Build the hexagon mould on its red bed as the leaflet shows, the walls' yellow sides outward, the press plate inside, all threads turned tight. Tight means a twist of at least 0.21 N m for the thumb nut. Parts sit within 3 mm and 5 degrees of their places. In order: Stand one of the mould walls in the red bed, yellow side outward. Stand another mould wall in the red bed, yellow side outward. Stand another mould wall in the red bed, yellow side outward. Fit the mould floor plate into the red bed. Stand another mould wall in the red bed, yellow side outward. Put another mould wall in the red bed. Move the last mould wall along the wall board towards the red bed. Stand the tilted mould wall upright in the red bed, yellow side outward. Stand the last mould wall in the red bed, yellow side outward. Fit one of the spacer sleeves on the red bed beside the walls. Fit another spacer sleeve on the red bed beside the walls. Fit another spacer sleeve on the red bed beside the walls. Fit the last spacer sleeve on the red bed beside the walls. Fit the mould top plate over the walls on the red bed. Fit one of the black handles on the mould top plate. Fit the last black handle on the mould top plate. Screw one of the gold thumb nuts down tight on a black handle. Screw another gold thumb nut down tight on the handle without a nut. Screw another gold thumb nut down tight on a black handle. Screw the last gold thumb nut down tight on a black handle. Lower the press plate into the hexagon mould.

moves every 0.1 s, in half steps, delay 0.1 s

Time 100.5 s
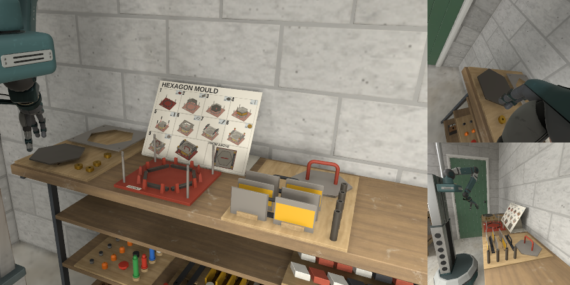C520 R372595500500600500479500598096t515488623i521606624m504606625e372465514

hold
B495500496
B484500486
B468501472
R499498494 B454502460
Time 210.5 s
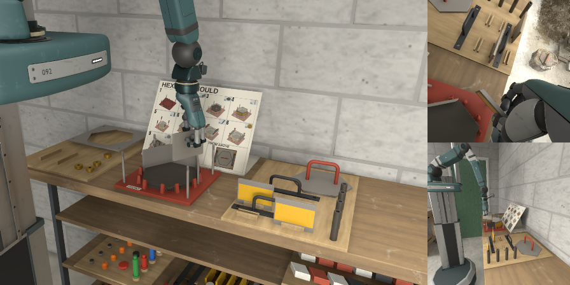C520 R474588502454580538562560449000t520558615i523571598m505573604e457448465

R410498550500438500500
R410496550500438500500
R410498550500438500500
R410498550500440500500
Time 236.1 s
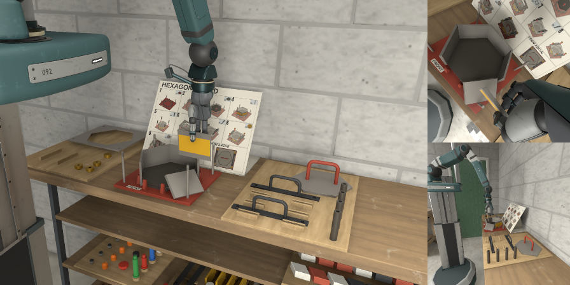C520 R480588491482580442523560576000t520561612i523573596m505576603e461451464

R393498522
R399502521
R410508520
R435522513500498500500
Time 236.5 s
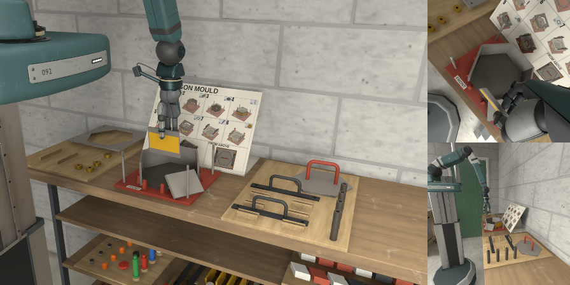C520 R460589496483580442523560576000t520561612i523573596m505576603e450449470

R457532507
R479536504
R492530501
R498518499
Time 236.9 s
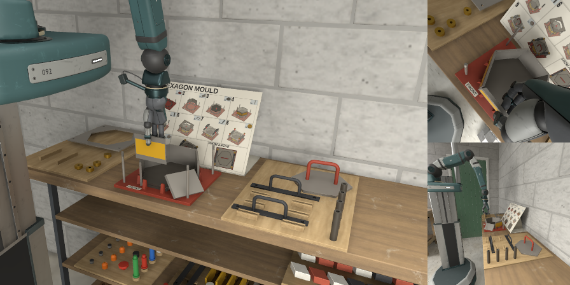C520 R454596497483579442522561576000t520561612i523573596m505576603e447454474

R500504500
hold
hold
R501514498
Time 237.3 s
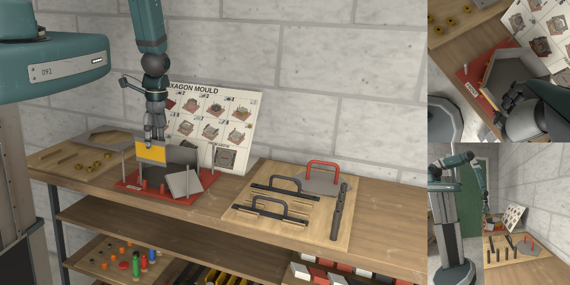C520 R454597497483580442522561577000t520561612i523573596m505576603e447455475

R501532498503498500500
R503548500
R506552505500498500500
R508550509500498500500
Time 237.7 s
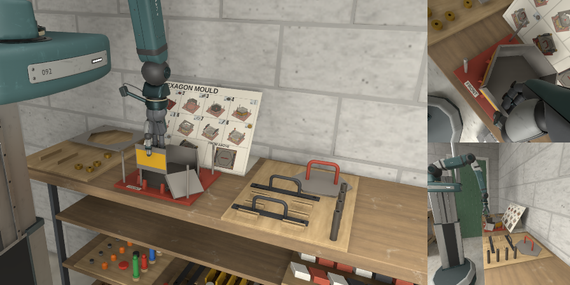C520 R454605497484580442521561577000t520561612i523573596m505576603e448463477

R508542513
R503536510
R501534506
R502532501
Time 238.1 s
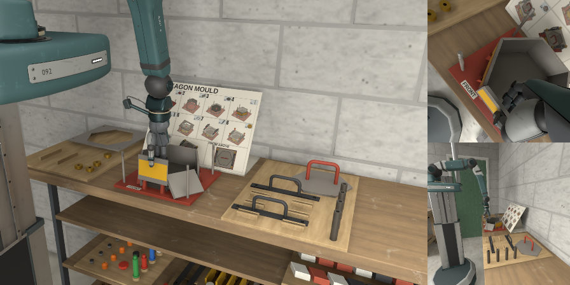C520 R455613499484580442521560577000t521561613i523574595m505575603e449471479

R500534497i500498501
R500528500t501513489
R500524500t500513489
R500516500i500498501
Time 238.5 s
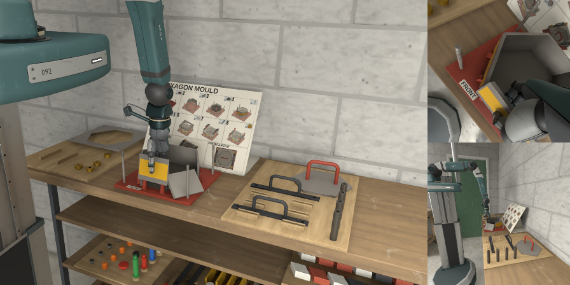C520 R456618499484580442521560577000t521560612i523574595m505575603e450476480

hold
hold
hold
R500492497
R498476496
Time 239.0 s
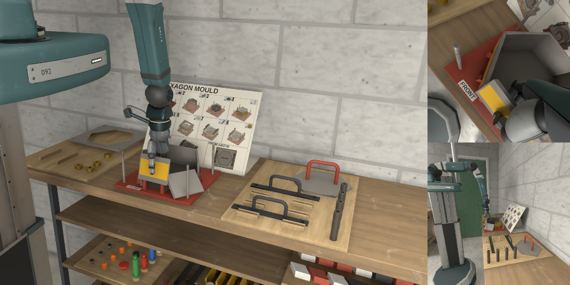C520 R456619500485580442521560578000t521560612i523575595m505575603e450476480

R500462497
R500454500t502513490
R500452500
R500454500t502512490
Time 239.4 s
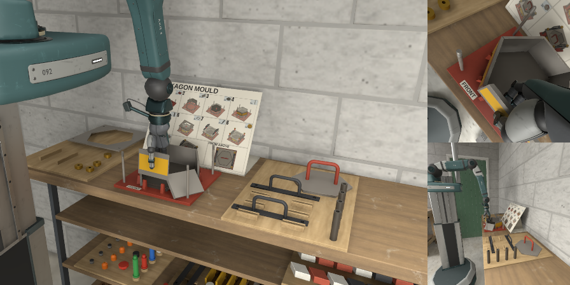C520 R455611499485580442521560577000t521561612i523575596m505576603e449468478

R500452500
R498454499t501512490
R498454496
R495456494500502500500
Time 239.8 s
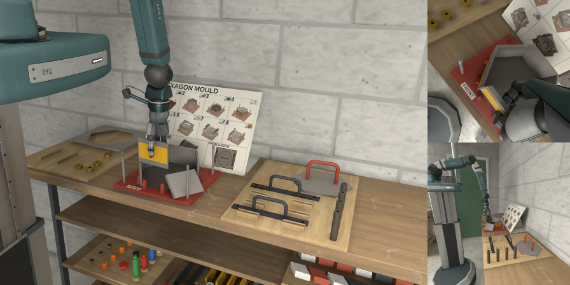C520 R455602499485580442521560577000t521561612i523575596m505576603e448460476

R493466490
R491478488500504500500
R493490490
hold
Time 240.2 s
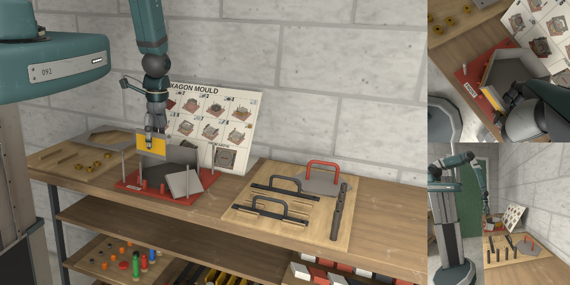C520 R454596497483580442522560577000t521561612i523575596m505576603e447455474

hold
hold
R502512501500498500500
R502528501500496500500
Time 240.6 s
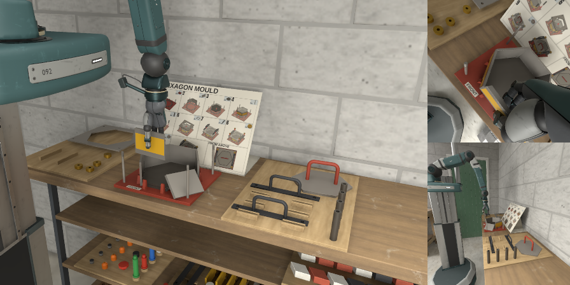C520 R454597497483580442522560577000t521561612i523575596m505576603e447456475

R503548500500496500500
R503556502503496500500
R504556505503496500500
R506546509
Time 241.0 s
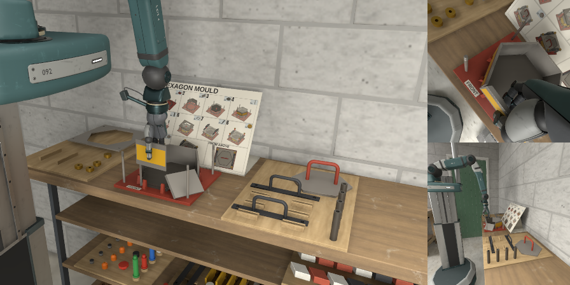C520 R454608497485580441520560577000t521561612i523575596m505576603e449466478

R506540512501498498500
R506536512
R504534508
R500532503
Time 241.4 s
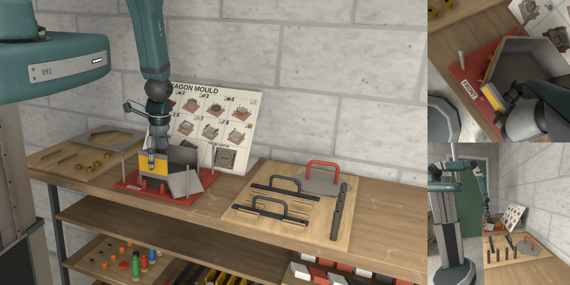C520 R455616499486580441519560577000t521561612i523576596m505575603e449474480

R500526500
R502522501
R500524500
R500522500
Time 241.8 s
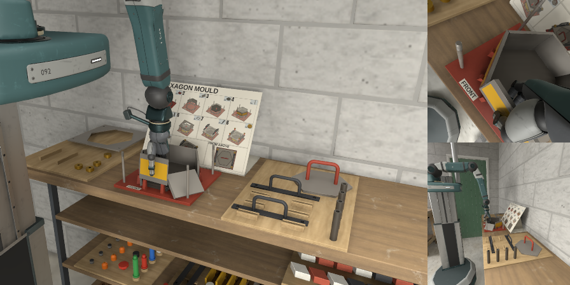C520 R455621499486580442519560578000t521561612i523575595m505574603e450478480

R502514501t500513490
R502508501
hold
hold
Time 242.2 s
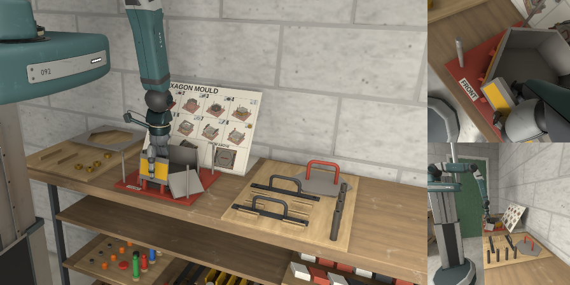C520 R455622500486580442519560578000t521560613i523574595m505574603e450479480

R502490501
R502476501
R502464501
R500456500500500500500t501512490
R498452499
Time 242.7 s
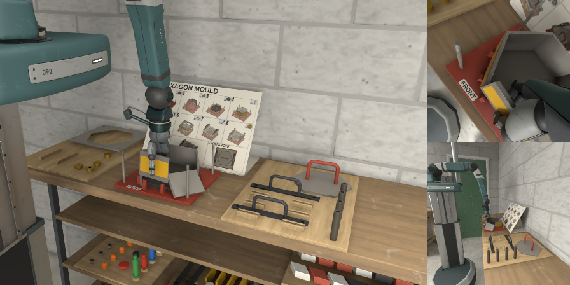C520 R456617500486580442519560578000t521561612i523575596m505576603e449474480

R500452500i500498500m500498500
R500454500
R500454500
R500454500
